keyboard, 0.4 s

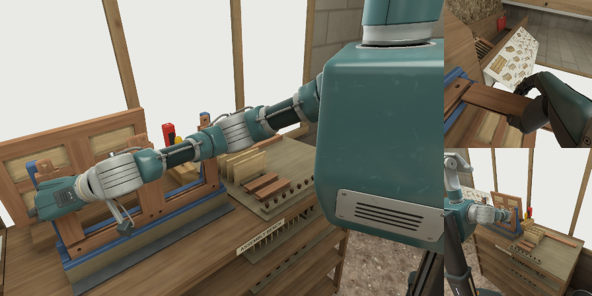R -399 345 474, -57 48 67, -77 -3 -63, 37, tips 16 20 124, 23 72 125, 8 72 125, -10 43 56, -22 42 51. Base. Camera 567, -3 43 90, 100 8 0

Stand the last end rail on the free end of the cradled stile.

> a2 f9 w2 k1 x15 thumb -1 -5 3 index 0 3 1 middle 1 2 1
